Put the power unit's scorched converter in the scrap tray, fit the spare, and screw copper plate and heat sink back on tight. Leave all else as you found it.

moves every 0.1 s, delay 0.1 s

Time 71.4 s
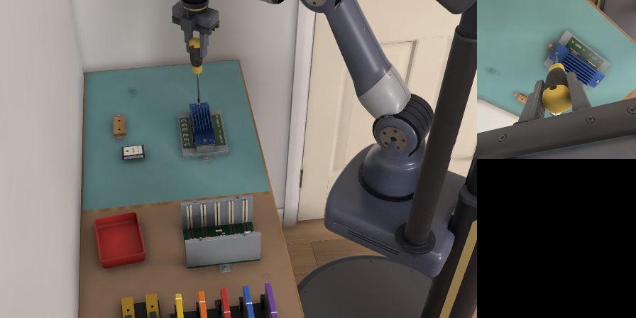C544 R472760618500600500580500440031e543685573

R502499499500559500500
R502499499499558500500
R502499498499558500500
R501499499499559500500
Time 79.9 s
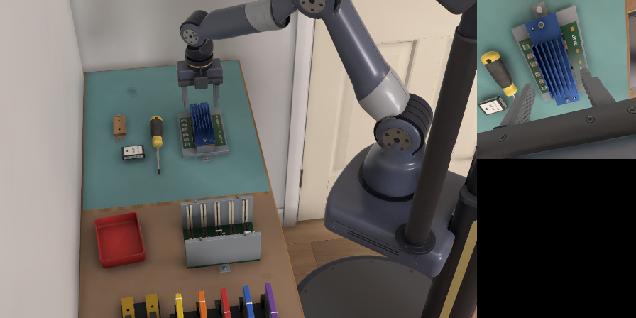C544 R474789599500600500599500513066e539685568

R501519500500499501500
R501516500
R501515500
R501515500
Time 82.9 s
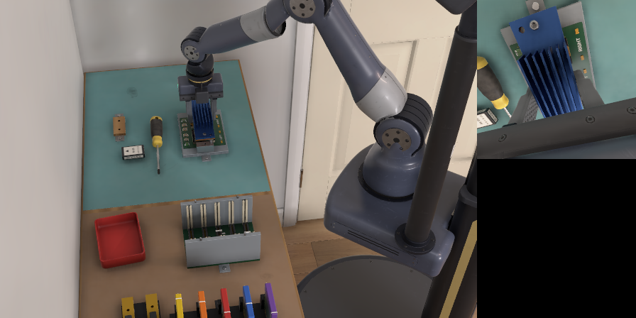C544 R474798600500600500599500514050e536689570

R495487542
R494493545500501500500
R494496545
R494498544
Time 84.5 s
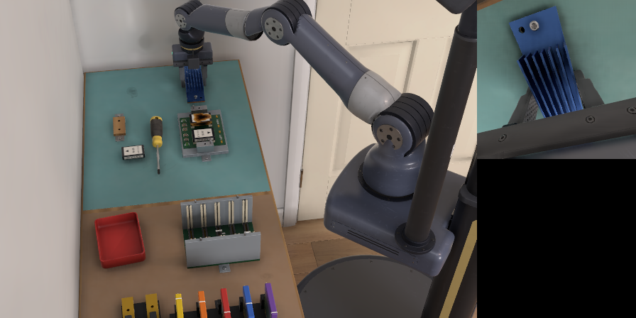C544 R467813652500600500599500512050e527723600

R501501499500500500516
hold
hold
hold
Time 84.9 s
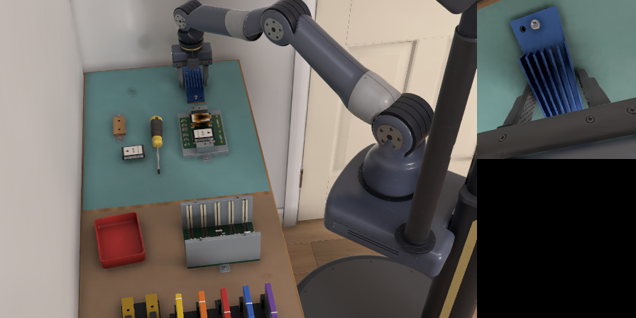C544 R467813652501600500599499513064e526724600

R502493500500501501500
R502480500
R503466494499508502500
R505459484498521505500
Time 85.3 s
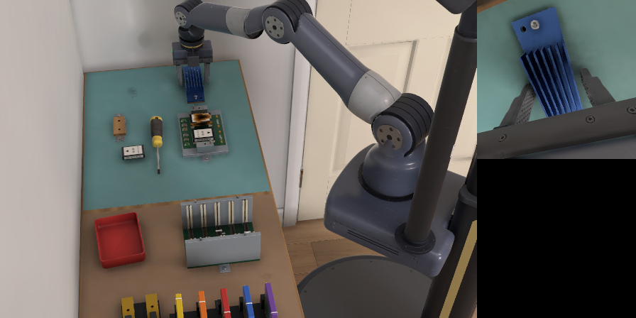C544 R467809652500600500599500512066e527721599

R508461472497531507475
R511470462496535507500
R513480455495536507500
R514488451494536507500
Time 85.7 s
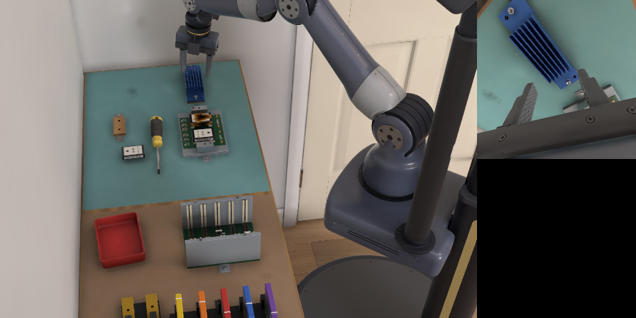C544 R469794641490600499595509471055e535702591

R515492449492536507500
R515494449491535506500
R515496449490535506500
R515497451489535506500
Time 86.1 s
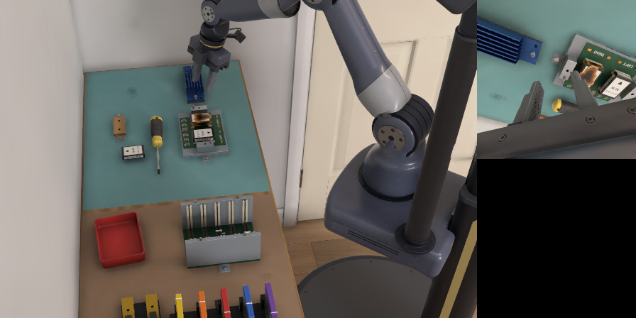C544 R475790620479598497566512426041e545686578

R513498458489533506500
R510500467489530505500
R507501479491521504500
R503501491496510502500
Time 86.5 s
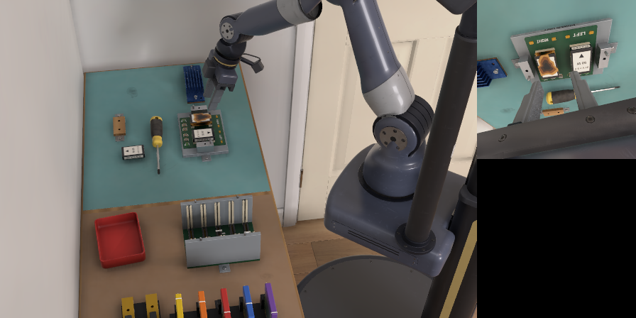C544 R479789602468595496521503402041e553677568

hold
hold
R501499501
hold
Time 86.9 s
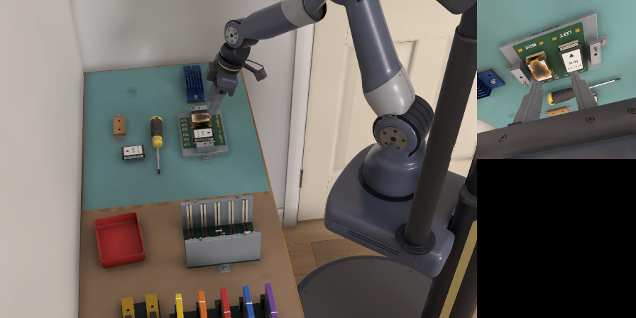C544 R480789599466594496512500401041e554677567

hold
R495509507500499500500
R490518514
R487523517500498500500
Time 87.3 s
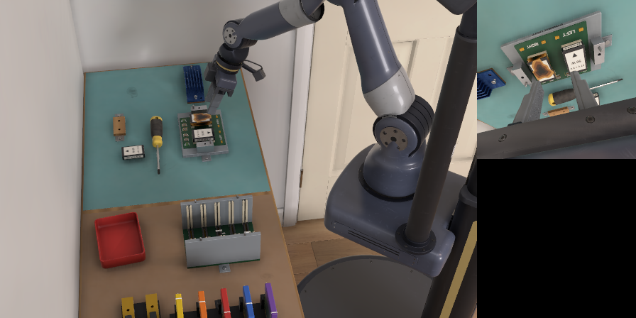C544 R479792601466594496513500401041e552678568

R487522514
R490521509
R493519503
R497516500
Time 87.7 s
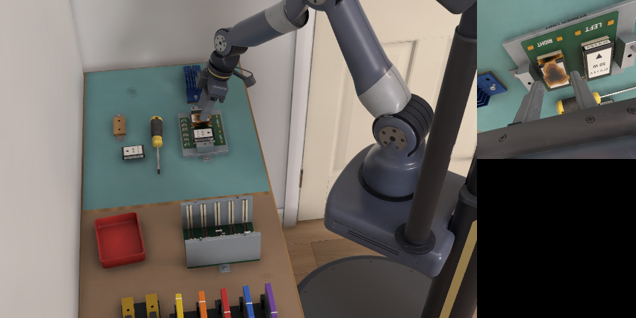C544 R474802606466594495514500401041e544685575

R499511500
R500506500
hold
hold
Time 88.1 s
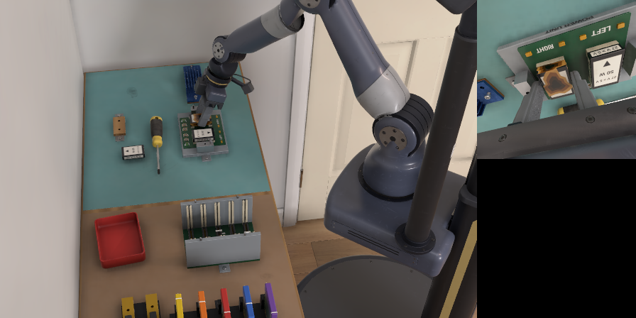C544 R473806606466594495514500401041e541688577

R501499500500500500460
hold
hold
R501499500
hold
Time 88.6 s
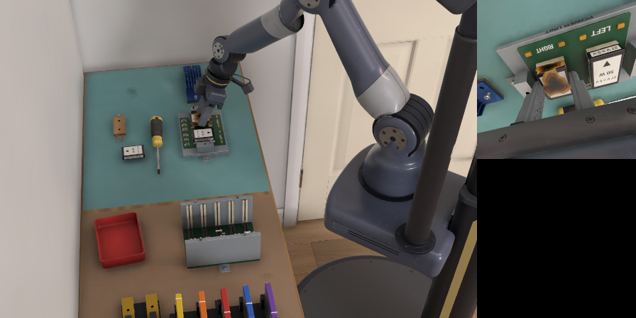C544 R473806606466594495514500401036e541688577

hold
R501493500
R500486498
R497479489500501500500
R492476477500503500500
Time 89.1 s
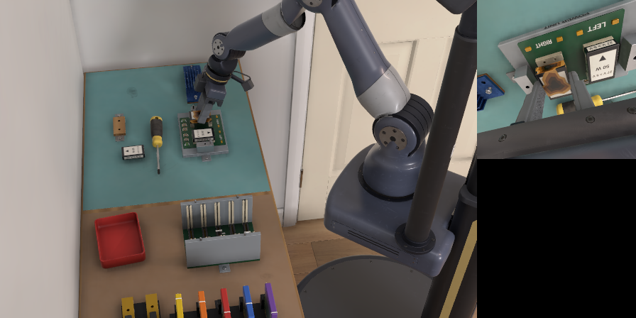C544 R472802606466594495514500401036e542687576

R485479461500504500500
R480485448499504500500
R478491442499504500500
R477494441500504500500
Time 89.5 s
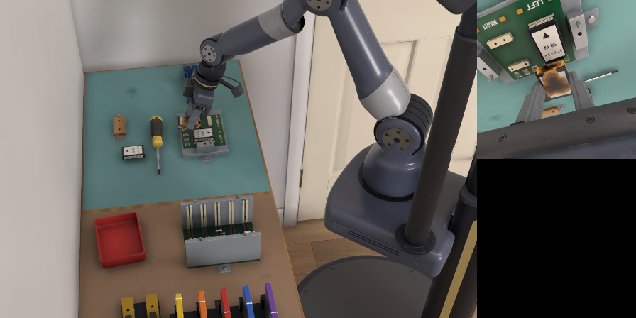C544 R465795588466594497508500400036e543682566

R477495442500504500500
R477496442499503500500
R477498443499503501500
R477499442499504501500
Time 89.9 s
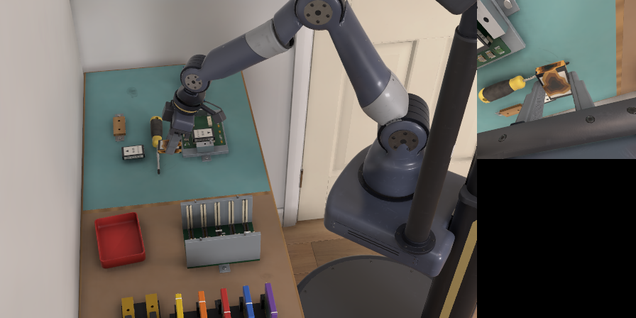C544 R453793563466594499503500400036e539682554

R477499442499504500500
R477498441500503500500
R477499441500503500500
R477500443499503501500
